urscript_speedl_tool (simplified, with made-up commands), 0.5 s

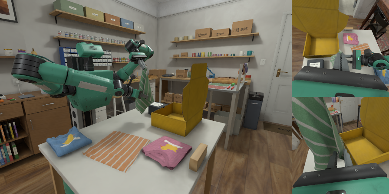R -6 215 863, 73 37 58, 63 -1 -78, 20. L -12 35 909, 44 70 -56, -78 -1 -62, 2. Base. Camera 401, 0 25 97, 100 0 0

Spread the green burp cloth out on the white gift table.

right: speedl(in_tool([0.004, -0.004, 0.002, 0.00, 0.00, 0.00]), a=5)
right: rq_move(231)
left: speedl(in_tool([0.000, 0.000, 0.000, 0.00, 0.00, 0.00]), a=5)
left: rq_move(254)
set_base([0.000, 0.000, 0.000])
